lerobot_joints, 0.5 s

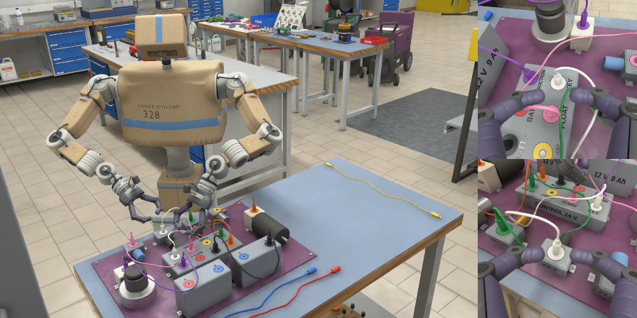R joints 60 24 -76 86 -27 -9 151, 497 29 89, 37 78 -51, 91 -42 2, 27, tips 0 -22 130, 0 21 130. L joints 60 29 -54 78 -48 -26 159, 609 148 109, 61 -43 -66, -59 -81 -2, 26, tips 0 22 130, 0 -21 131. Torso joints 495. Base. Camera 1699 462 906, -89 -10 -44, -9 99 -4
{"right_j1.pos": 59.7, "right_j2.pos": 23.7, "right_j3.pos": -76.5, "right_j4.pos": 86.0, "right_j5.pos": -27.1, "right_j6.pos": -9.3, "right_j7.pos": 150.7, "right_grip.pos": 21, "right_thumb_x.pos": 0.0, "right_thumb_y.pos": -21.9, "right_thumb_z.pos": 129.8, "right_index_x.pos": 0.0, "right_index_y.pos": 21.3, "right_index_z.pos": 130.3, "left_j1.pos": 59.6, "left_j2.pos": 29.2, "left_j3.pos": -53.7, "left_j4.pos": 77.9, "left_j5.pos": -47.7, "left_j6.pos": -25.6, "left_j7.pos": 159.1, "left_grip.pos": 21, "left_thumb_x.pos": 0.0, "left_thumb_y.pos": 21.5, "left_thumb_z.pos": 130.1, "left_index_x.pos": 0.0, "left_index_y.pos": -21.4, "left_index_z.pos": 130.7, "t1.pos": 495.2, "forward.pos": 0.0, "left.pos": 0.0, "turn_left.pos": 0.0}

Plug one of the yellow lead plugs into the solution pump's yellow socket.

{"right_j1.pos": 78.3, "right_j2.pos": 21.7, "right_j3.pos": -75.2, "right_j4.pos": 86.3, "right_j5.pos": -58.3, "right_j6.pos": -4.8, "right_j7.pos": 166.7, "right_grip.pos": 21, "right_thumb_x.pos": 0.0, "right_thumb_y.pos": -22.0, "right_thumb_z.pos": 129.8, "right_index_x.pos": 0.0, "right_index_y.pos": 21.4, "right_index_z.pos": 130.3, "left_j1.pos": 69.7, "left_j2.pos": 36.6, "left_j3.pos": -49.7, "left_j4.pos": 83.2, "left_j5.pos": -69.0, "left_j6.pos": -14.7, "left_j7.pos": 152.8, "left_grip.pos": 20, "left_thumb_x.pos": 0.0, "left_thumb_y.pos": 22.0, "left_thumb_z.pos": 130.0, "left_index_x.pos": 0.0, "left_index_y.pos": -20.7, "left_index_z.pos": 130.7, "t1.pos": 495.2, "forward.pos": 0.1, "left.pos": -0.1, "turn_left.pos": 0.0}
